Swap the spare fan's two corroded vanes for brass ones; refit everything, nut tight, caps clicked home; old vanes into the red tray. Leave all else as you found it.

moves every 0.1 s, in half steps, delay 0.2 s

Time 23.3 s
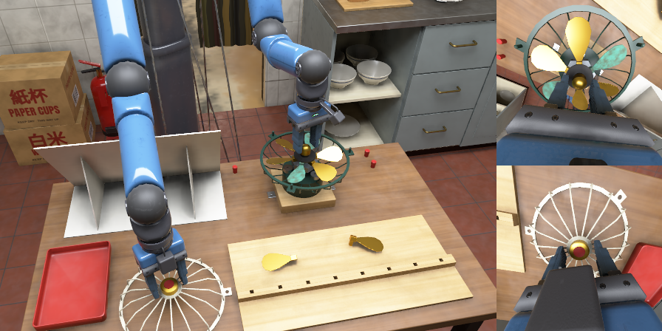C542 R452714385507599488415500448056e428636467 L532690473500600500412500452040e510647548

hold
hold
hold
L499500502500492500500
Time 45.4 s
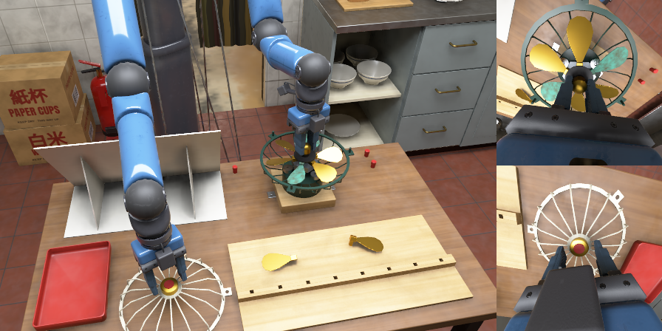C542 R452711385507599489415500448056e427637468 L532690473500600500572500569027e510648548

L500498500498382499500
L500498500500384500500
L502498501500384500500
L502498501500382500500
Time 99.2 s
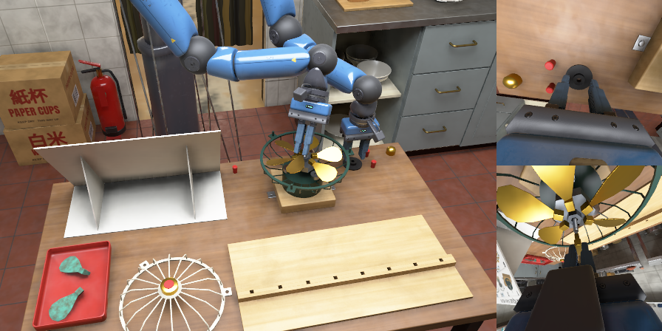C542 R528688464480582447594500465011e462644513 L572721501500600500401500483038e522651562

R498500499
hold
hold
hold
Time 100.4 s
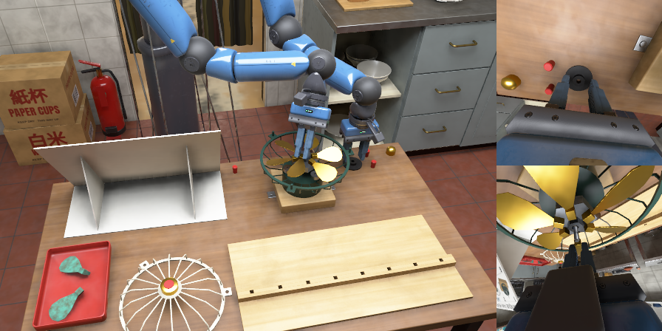C542 R529691464482582445594499467011e462644514 L573724501500600500401500483038e523651561

R500510500 L500512500
hold
hold
L499500502500500500462
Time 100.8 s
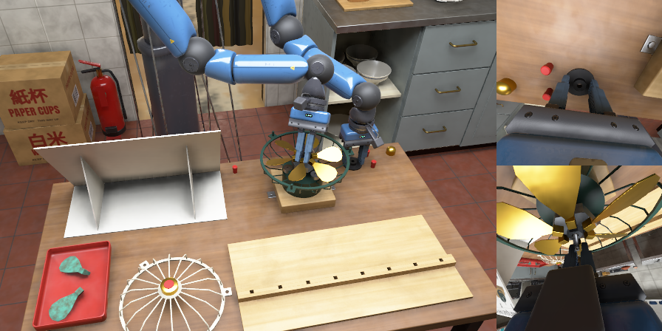C542 R529693464483582445595498468011e461645514 L573727501500600500401500483038e523651561

hold
hold
hold
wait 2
L500496500
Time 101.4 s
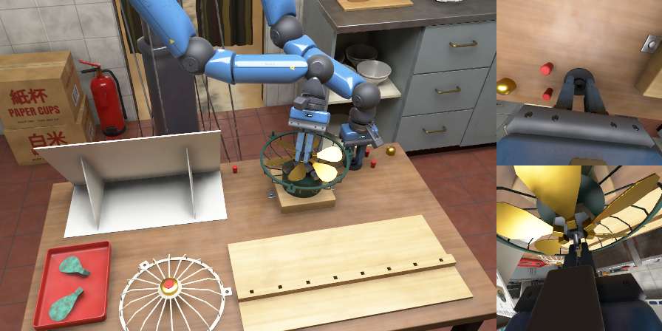C542 R529693464483582445595498468011e461645514 L573727501500600500401500483022e523651561

L500486500
L500478500
L497484500
hold
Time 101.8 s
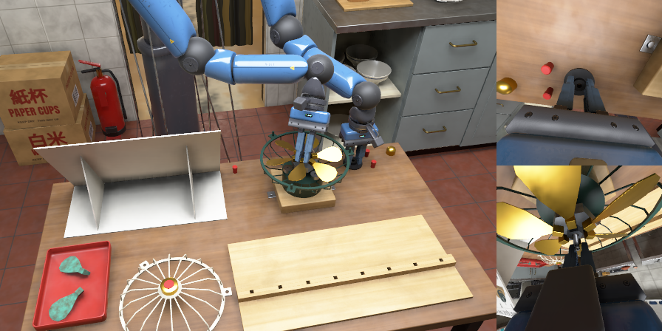C542 R529693464483582445595498468011e461645514 L573725501500600500401500483022e523651561

L500500500
R500500500
hold
R500508500
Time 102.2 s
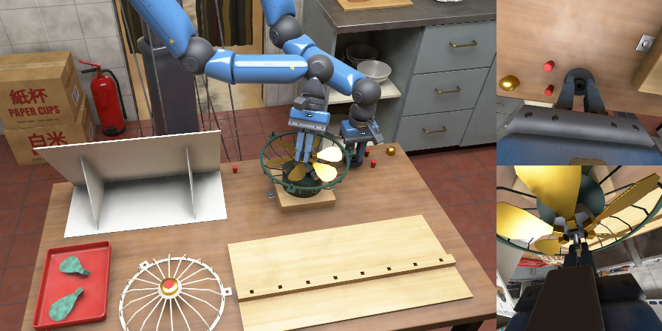C542 R529693464483582445595498468011e461645514 L573724501500600500401500483022e523651561

R500514500500500500510
R500510500500500500508
hold
hold
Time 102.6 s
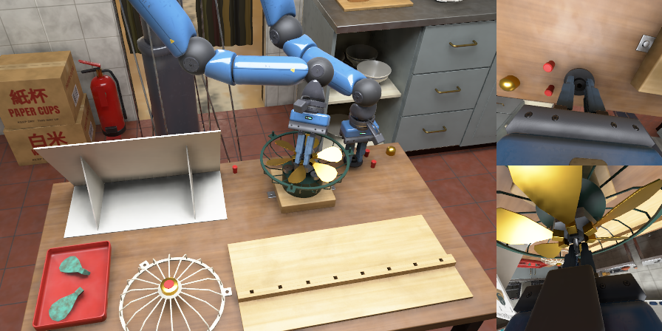C542 R529695464483581445595498468011e461645514 L573724501500600500401500483022e523651561

R500496500500500500535
R498480499501502498500
R493464496501504496500
R471462475503518484500
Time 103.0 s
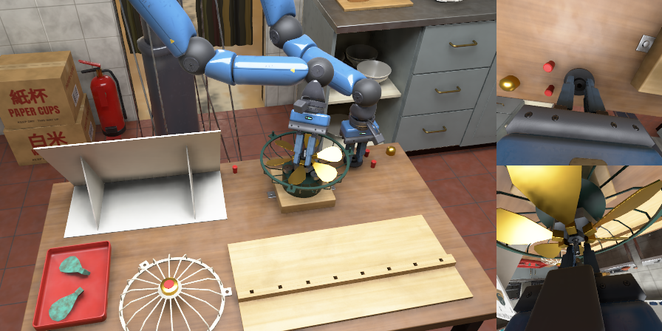C542 R529694464483582445595498467019e461645514 L573724501500600500401500483022e523651561

R449468449507534471500
R427480425509542465500
R412492412511544467500 L498498499
R409500407512544468500
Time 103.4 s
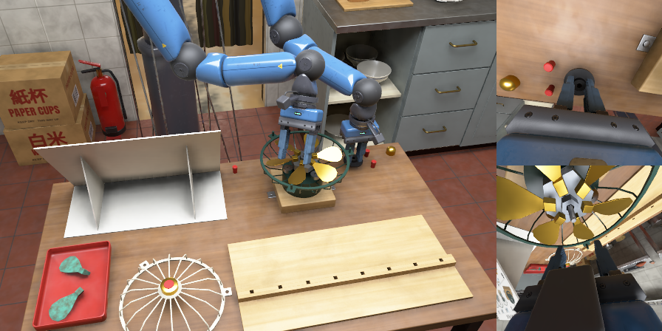C542 R519687454488587452583483447056e452649510 L573724501499600500401499483022e523651561

R409504407511544470500
R409510410511546472500
R409512410512546474500
R409514410513544477500
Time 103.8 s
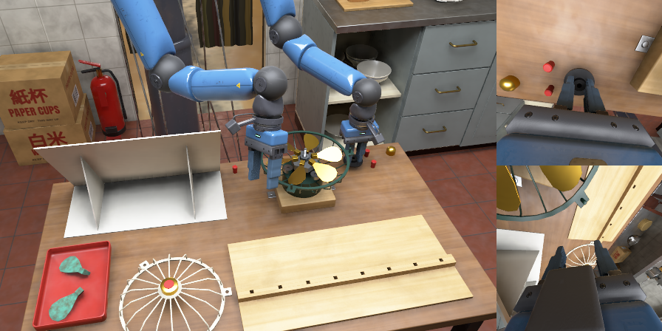C542 R499688433495593464555472421056e441652503 L573724501500600500401500483022e522651561

R409516410514546478500
R410520408514546478500
R411524411516546479500
R412528412517548480500
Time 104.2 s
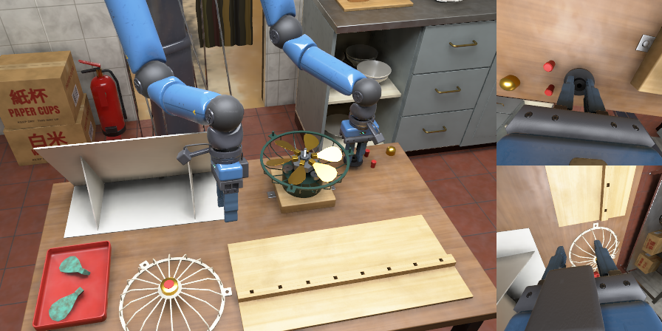C542 R479692413501597475519476405056e434651492 L573724501500600500401500483022e522651562

R414532413519548482500
R417540416519548485500
R424548426518546486500
R449548449515536489500
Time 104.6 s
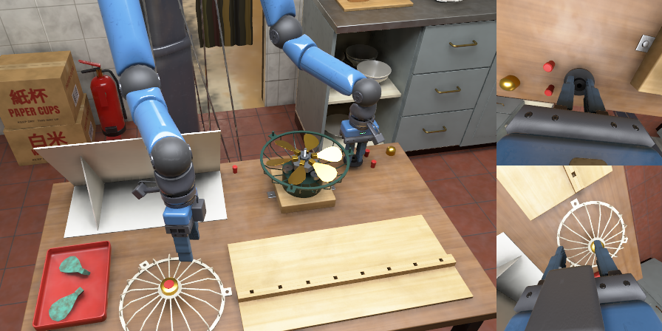C542 R459700393509599488480490403056e429644476 L573724501500600500401500483022e522651562

R473540473511526494500
R491522489
hold
hold
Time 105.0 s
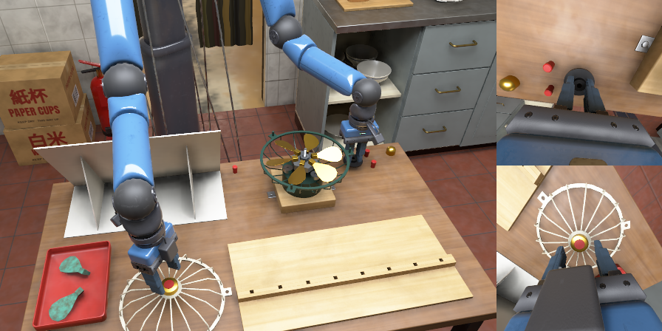C542 R451708385513599495460500408056e426636465 L572724501500600500401500483022e522651561

R500500503500500500500
hold
R500500500 L498496499
L498478499
